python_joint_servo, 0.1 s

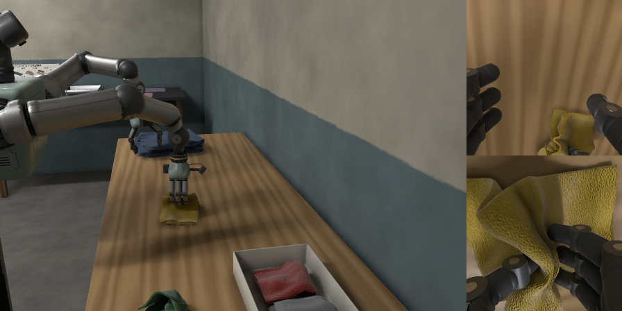R joints 100 -9 -118 65 -67 22 -92, 563 71 64, -1 -1 -100, -22 -98 2, 10, tips 0 -11 143, 23 12 145, 0 17 146, -23 12 145. L joints 130 64 -121 125 -80 10 -34, 457 332 200, 14 -1 -99, 99 -2 14, 79, tips 0 49 145, 23 -48 147, 0 -48 147, -23 -48 147. Torso joints 705. Base. Camera 458 -1401 674, 19 94 -29, 98 -20 0
right.servo_j([1.742, -0.164, -2.065, 1.126, -1.175, 0.378, -1.602])
right.gripper.move(0.010)
right.move_thumb(0.000, -0.011, 0.143)
right.move_index(0.023, 0.012, 0.145)
right.move_middle(0.000, 0.017, 0.146)
right.move_ring(-0.023, 0.012, 0.145)
left.servo_j([2.265, 1.123, -2.117, 2.174, -1.402, 0.167, -0.586])
left.gripper.move(0.079)
left.move_thumb(0.000, 0.049, 0.145)
left.move_index(0.023, -0.048, 0.147)
left.move_middle(0.000, -0.048, 0.147)
left.move_ring(-0.023, -0.048, 0.147)
torso.move(0.705)
base.move(0.000, 0.000, 0.000)

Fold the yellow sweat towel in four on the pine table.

right.servo_j([1.809, -0.126, -2.001, 1.188, -1.230, 0.380, -1.514])
right.gripper.move(0.000)
right.move_thumb(0.000, -0.001, 0.138)
right.move_index(0.023, 0.007, 0.143)
right.move_middle(0.000, 0.007, 0.143)
right.move_ring(-0.023, 0.008, 0.143)
left.gripper.move(0.080)
left.move_thumb(0.000, 0.050, 0.145)
